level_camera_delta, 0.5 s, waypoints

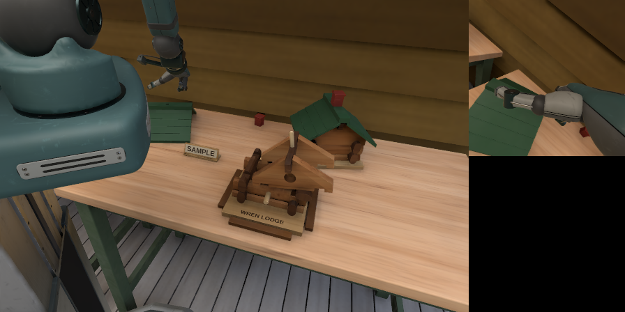R -181 402 920, -11 99 2, 25 1 97, 26, tips 101 13 87, 23 69 99, 5 40 64. Base. Camera 1375, 1 57 82, 100 -2 0

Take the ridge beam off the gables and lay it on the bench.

R570468419491541516511t466489526i500500500m500500500
